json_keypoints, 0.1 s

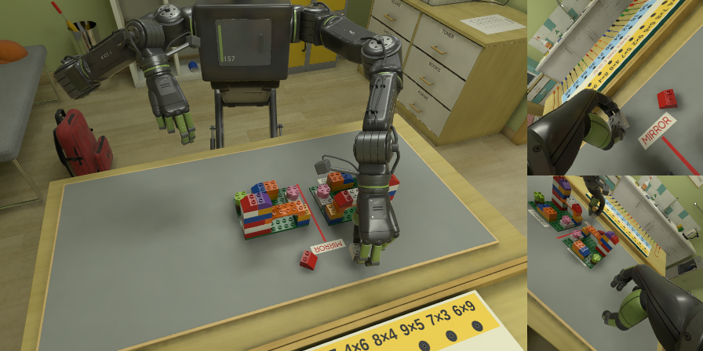R 443 -156 169, -1 1 -100, 90 43 0, 48, tips 15 15 124, 24 78 126, 6 78 125, -10 40 66, -22 39 59. L 719 232 53, 0 1 -100, -100 -1 0, 25, tips 15 -28 124, 23 -69 125, 5 -68 125, -10 -40 59, -21 -40 54. Base. Camera 1094 -3 673, -70 5 -71, 6 100 1
{"right": {"points": [443.8, -156.9, 289.0, 412.0, -170.6, 169.2, 473.9, -141.4, 169.0], "thumb": [15.5, 14.9, 123.9], "index": [23.5, 78.2, 125.5], "middle": [6.4, 78.4, 125.0], "ring": [-9.9, 40.4, 65.8], "little": [-21.5, 38.8, 59.4]}, "left": {"points": [718.5, 231.0, 172.8, 696.3, 231.3, 52.8, 741.5, 231.9, 52.9], "thumb": [15.2, -28.5, 123.7], "index": [23.0, -68.8, 125.1], "middle": [5.4, -68.5, 124.6], "ring": [-9.5, -40.5, 58.9], "little": [-21.2, -40.3, 53.5]}, "base": [0.0, 0.0, 0.000]}

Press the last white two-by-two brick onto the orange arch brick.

{"right": {"points": [421.1, -212.9, 305.3, 389.5, -228.3, 185.6, 449.6, -196.0, 185.1], "thumb": [15.5, 14.8, 123.9], "index": [24.0, 78.4, 125.6], "middle": [6.3, 77.9, 125.0], "ring": [-10.0, 39.9, 65.4], "little": [-20.7, 38.6, 58.7]}, "left": {"points": [696.8, 197.0, 200.7, 682.4, 197.0, 80.5, 713.0, 198.6, 80.8], "thumb": [19.3, -64.3, 106.9], "index": [21.6, -48.2, 118.8], "middle": [5.1, -49.0, 116.6], "ring": [-9.5, -40.9, 57.7], "little": [-21.1, -40.7, 52.2]}}
